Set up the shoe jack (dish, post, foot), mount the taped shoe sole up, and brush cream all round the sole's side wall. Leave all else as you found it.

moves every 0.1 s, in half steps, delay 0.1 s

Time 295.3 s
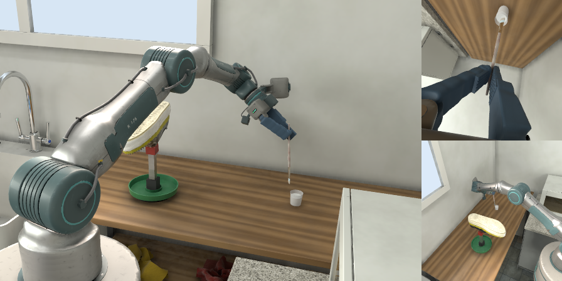C521 R564619568570561462549499587004e473558512

hold
hold
hold
hold
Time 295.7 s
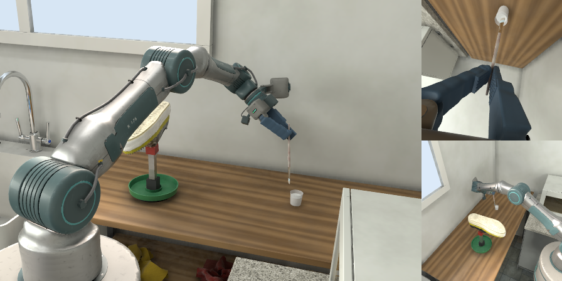C521 R564619568570561462549499587004e473558512

hold
hold
hold
hold
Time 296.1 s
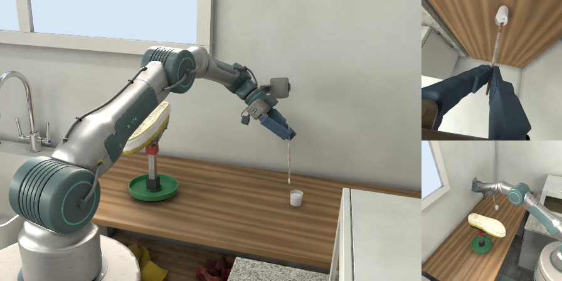C521 R564619568570561462549499587004e473558512

hold
hold
hold
hold
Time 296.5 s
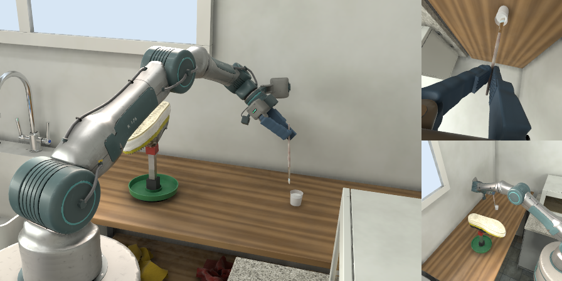C521 R564619568570561462549499587004e473558512

hold
hold
hold
hold
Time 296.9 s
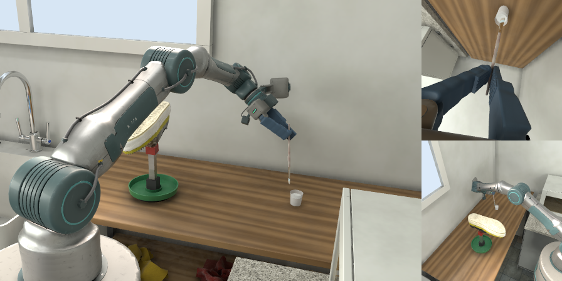C521 R564619568570561462549499587004e473558512

hold
hold
hold
hold
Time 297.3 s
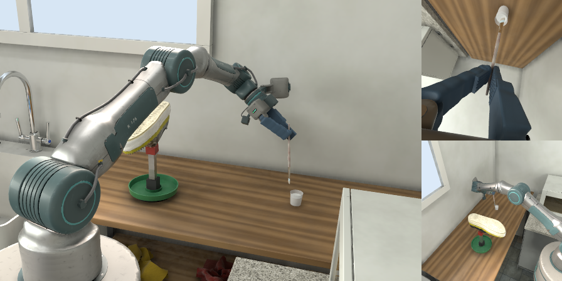C521 R564619568570561462549499587004e473558512

hold
hold
hold
hold
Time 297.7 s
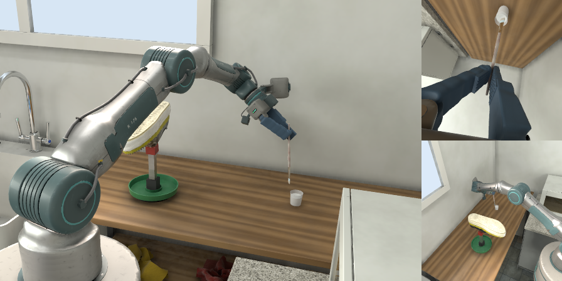C521 R564619568570561462549499587004e473558512

hold
hold
hold
hold
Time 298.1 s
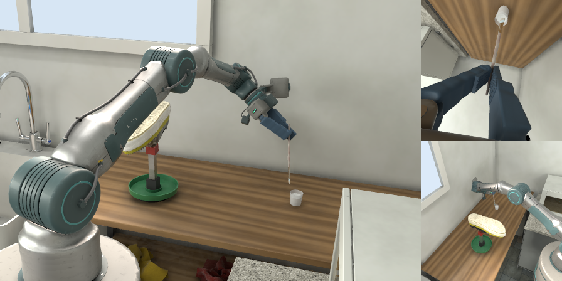C521 R564619568570561462549499587004e473558512

hold
hold
hold
hold
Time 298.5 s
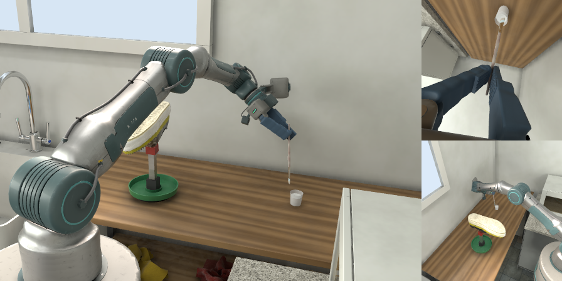C521 R564619568570561462549499587004e473558512

hold
hold
hold
hold
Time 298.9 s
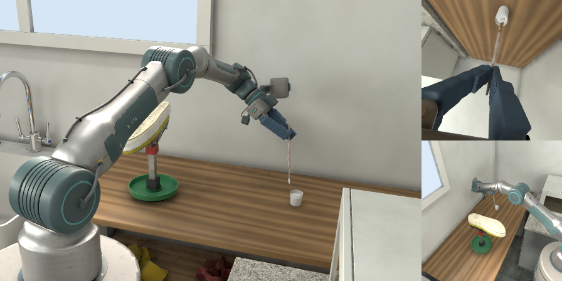C521 R564619568570561462549499587004e473558512

hold
hold
hold
hold
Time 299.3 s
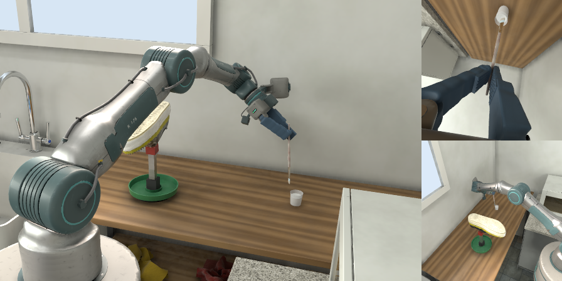C521 R564619568570561462549499587004e473558512

hold
hold
hold
hold
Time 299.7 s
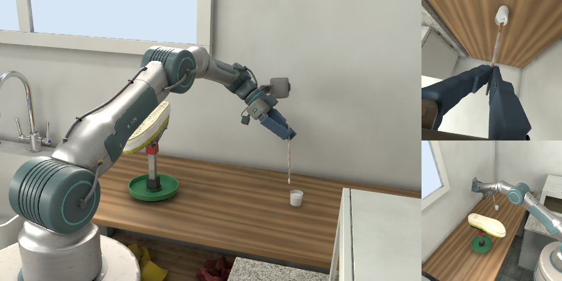C521 R564619568570561462549499587004e473558512

hold
hold
hold
hold
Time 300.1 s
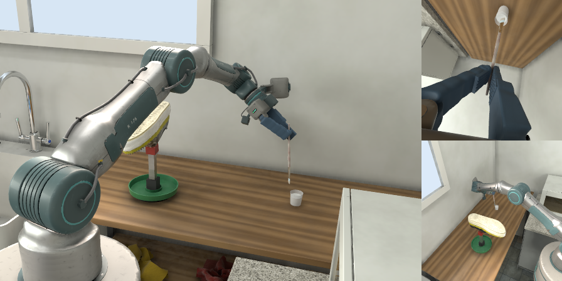C521 R564619568570561462549499587004e473558512

hold
hold
hold
hold
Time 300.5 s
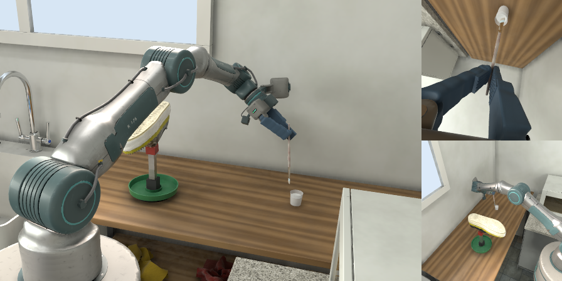C521 R564619568570561462549499587004e473558512

hold
hold
hold
hold
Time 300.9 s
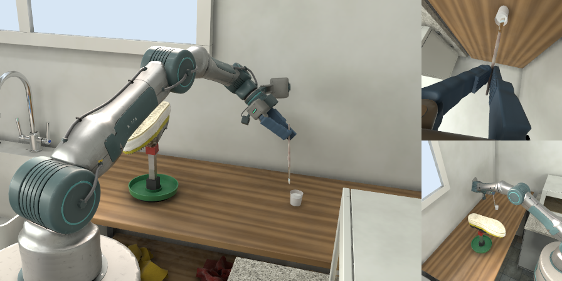C521 R564619568570561462549499587004e473558512

hold
hold
hold
hold
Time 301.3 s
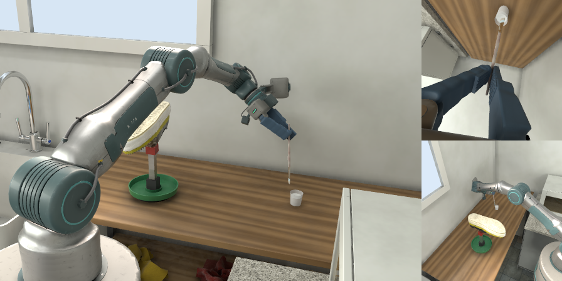C521 R564619568570561462549499587004e473558512

hold
hold
hold
hold
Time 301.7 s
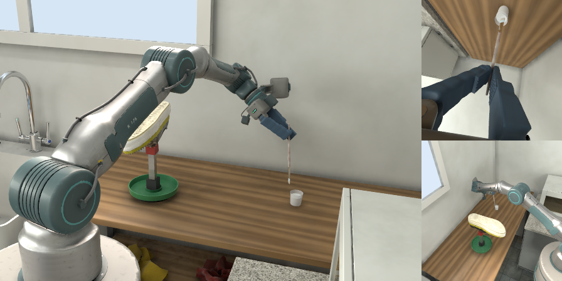C521 R564619568570561462549499587004e473558512

hold
hold
hold
hold
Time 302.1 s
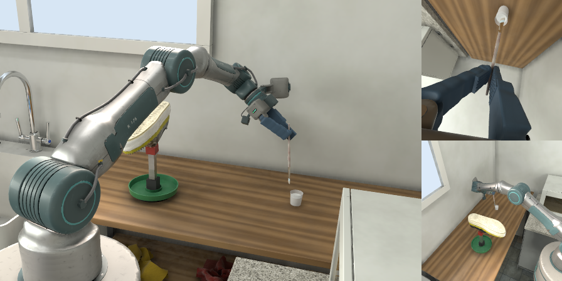C521 R564619568570561462549499587004e473558512

hold
hold
hold
hold
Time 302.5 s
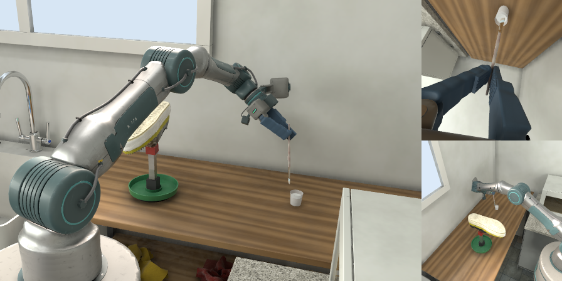C521 R564619568570561462549499587004e473558512

hold
hold
hold
hold
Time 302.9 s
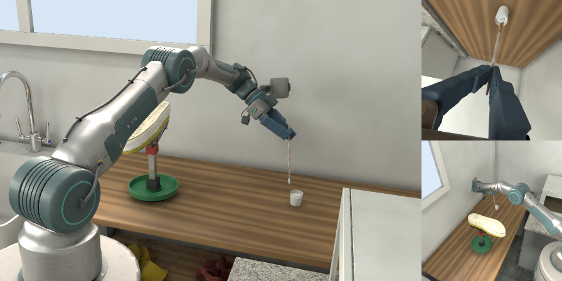C521 R564619568570561462549499587004e473558512

hold
hold
hold
hold
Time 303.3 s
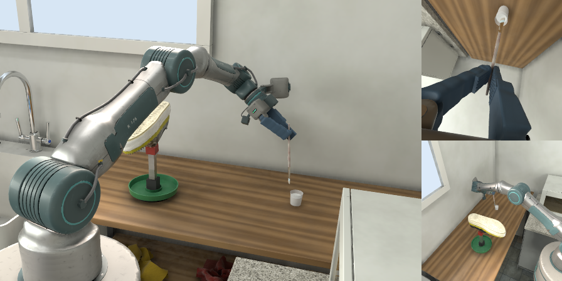C521 R564619568570561462549499587004e473558512

hold
hold
hold
hold
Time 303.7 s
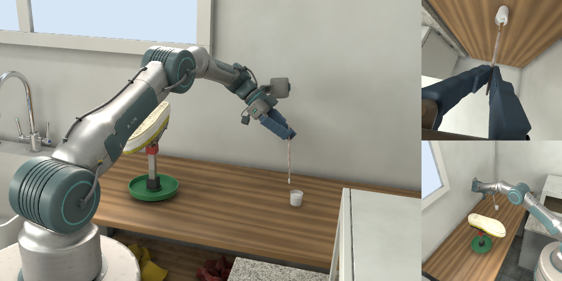C521 R564619568570561462549499587004e473558512

hold
hold
hold
hold
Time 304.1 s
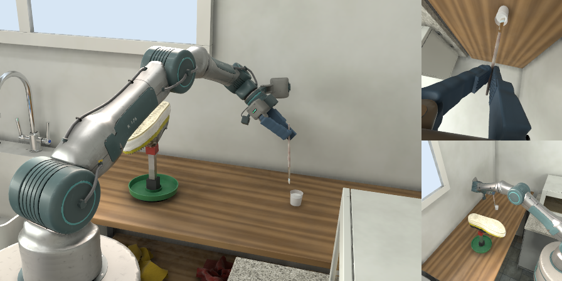C521 R564619568570561462549499587004e473558512

hold
hold
hold
hold
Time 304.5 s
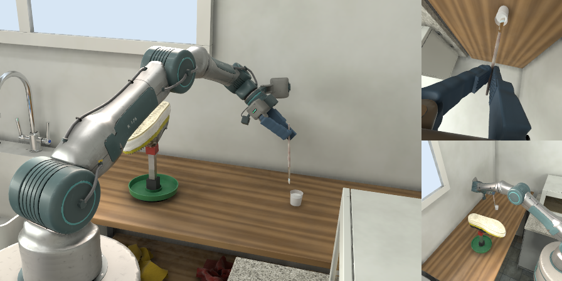C521 R564619568570561462549499587004e473558512

hold
hold
hold
hold
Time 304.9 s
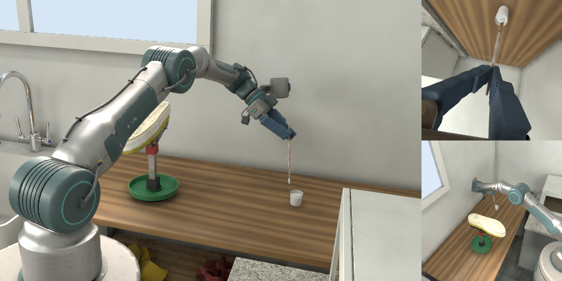C521 R564619568570561462549499587004e473558512

hold
hold
hold
hold
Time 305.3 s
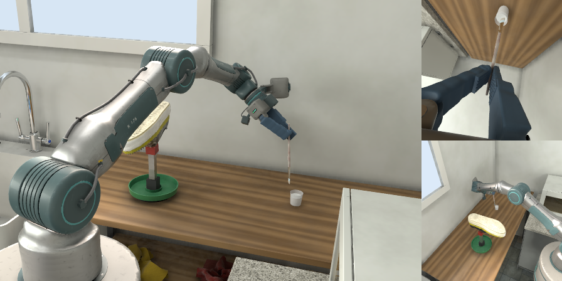C521 R564619568570561462549499587003e473558512

hold
hold
hold
hold
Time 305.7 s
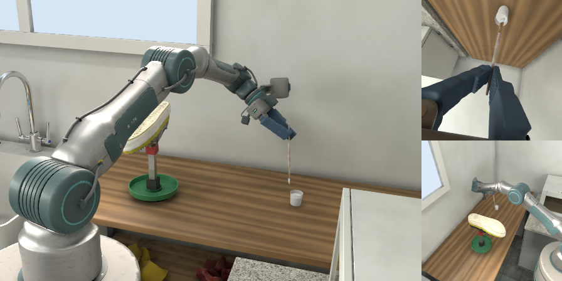C521 R564619568570561462549499587003e473558512

hold
hold
hold
hold
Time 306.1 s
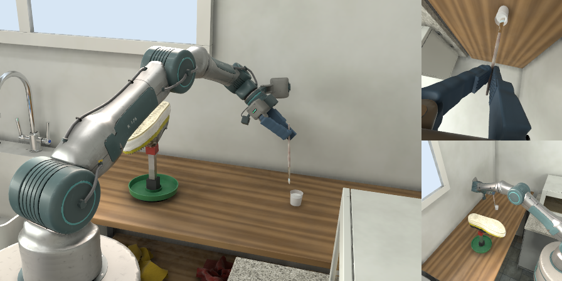C521 R564619568570561462549499587003e473558512

hold
hold
hold
hold
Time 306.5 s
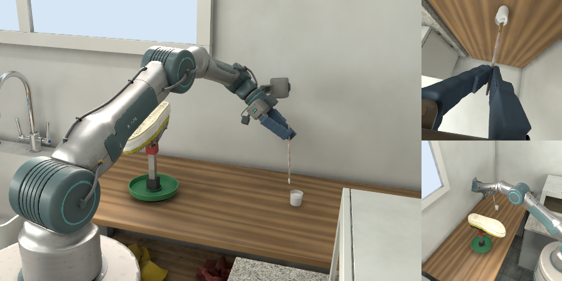C521 R564619568570561462549499587003e473558512

hold
hold
hold
hold
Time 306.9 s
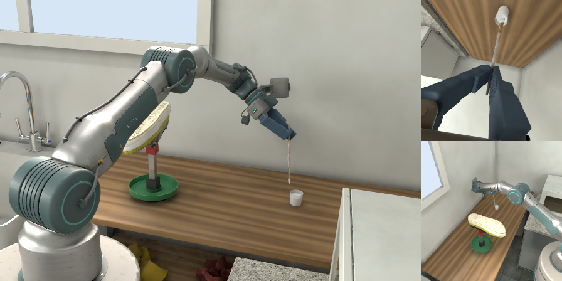C521 R564619568570561462549499587003e473558512

hold
hold
hold
hold
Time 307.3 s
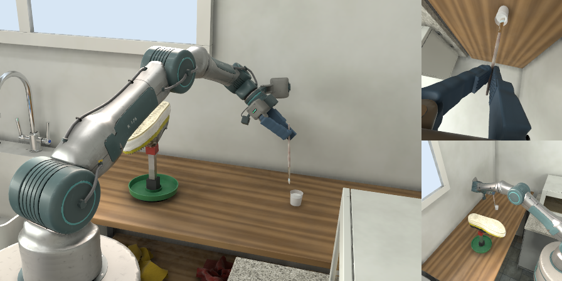C521 R564619568570561462549499587003e473558512

hold
hold
hold
hold
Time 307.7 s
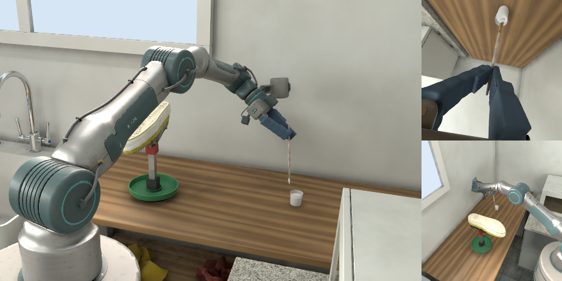C521 R564619568570561462549499587003e473558512

hold
R504500493
R512504489
R521512482503502499500
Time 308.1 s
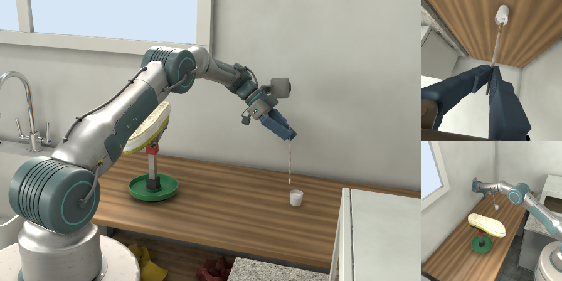C521 R565620567570561462549499587003e473558512

R525520480
R520528484
R508532491
R500534496
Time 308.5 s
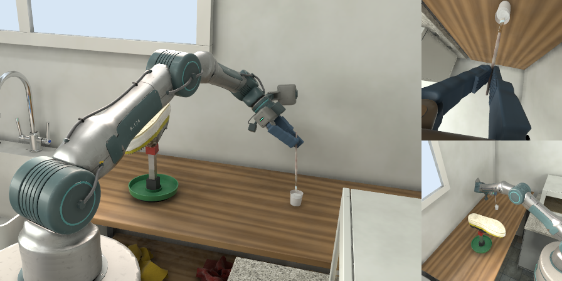C521 R570625564569561462550498587003e476559511

R499530497
R500522496
R500512496
R498504496
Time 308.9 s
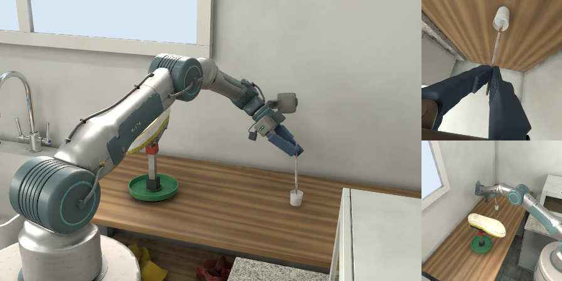C521 R570632564569561462550498587003e477562512

R497498498
R496488500
R496476500
R494458498
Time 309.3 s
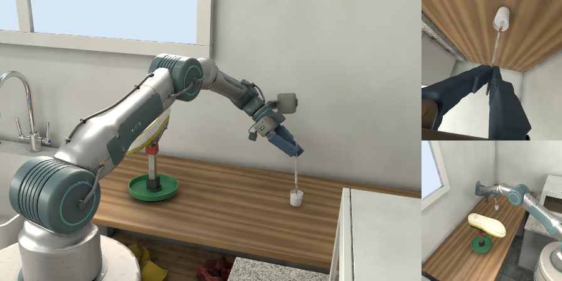C521 R570630564569561462550498587003e477562511

R489440498
R477428488498500503500
R461428473496500507500
R438440451497504512500
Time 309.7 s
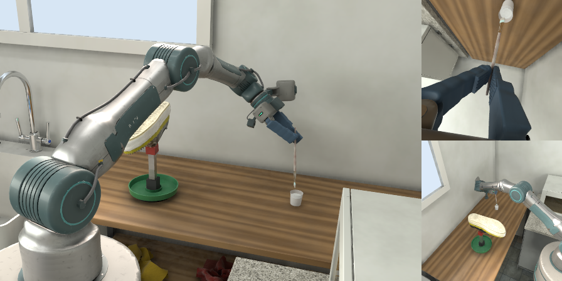C521 R567618562569562461549500587003e475556509

R421456438500510519500
R411464434509518527500
R409468435517524532500
R410470433521528534500
